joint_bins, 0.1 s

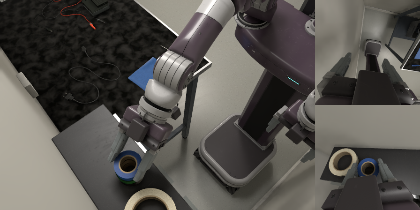R joints -16 49 2 49 -3 30 3, 746 0 60, 74 19 -64, 25 -97 1, 60. L joints 0 13 -4 118 0 53 0, 395 189 -11, 0 0 -100, 0 -100 0, 94. Torso joints 921. Camera 790 185 606, -30 -41 -86, -77 64 -3

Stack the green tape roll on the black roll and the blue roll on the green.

128 128 128 128 128 128 128 201 128 128 128 128 128 128 128 255 128
